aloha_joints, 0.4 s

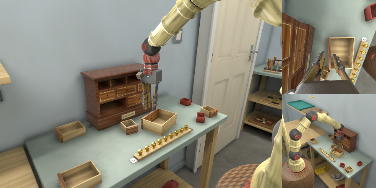R joints -11 11 30 86 0 54 69, 596 112 96, -1 0 -100, -85 -52 1, 28. Torso joints 93. Base. Camera -141 471 462, 86 -36 -35, -39 -92 0
[-0.193, 0.183, 0.518, 1.505, 0.002, 0.941, 1.211, 0.21, 0.093, 0.000, 0.000, 0.000]

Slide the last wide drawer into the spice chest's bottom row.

[-0.191, 0.195, 0.534, 1.510, 0.001, 0.908, 1.219, 0.21, 0.093, 0.000, 0.000, 0.000]
